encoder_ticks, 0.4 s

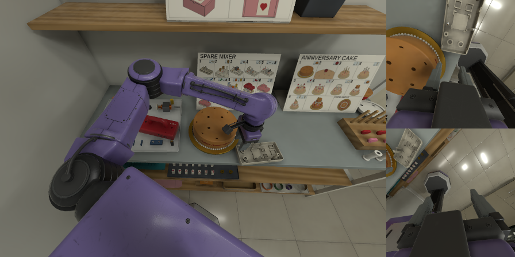R joints 163 74 56 118 8 -151 109, 341 -319 375, 0 0 -100, 0 -100 0, 94. L joints 99 23 81 101 -53 -98 54, 451 14 125, 0 -1 -100, -79 -61 1, 42. Torso joints 779. Base. Head 31 55. Camera 112 37 624, 49 29 -82, 52 -86 0
3908,2884,2686,3388,2137,327,3286,94,3170,2312,2967,3197,1444,928,2668,42,779,0,0,2048,2401,2675

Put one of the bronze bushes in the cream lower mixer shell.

3908,2884,2687,3389,2137,328,3286,94,3175,2555,2955,3328,1432,902,2575,42,780,0,0,2048,2400,2675
